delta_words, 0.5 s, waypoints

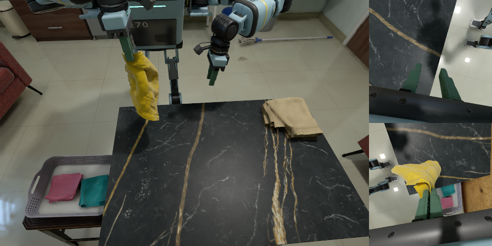R -152 334 473, 8 99 -11, 8 -12 -99, 2. L 116 549 619, -12 98 -13, -9 12 99, 37. Base. Camera 1471, 1 81 58, 100 -1 0

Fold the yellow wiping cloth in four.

R left 1 down 1 near 3 tipaway 0 close 2 L left 1 down 1 near 2 tipaway 0 B502499499
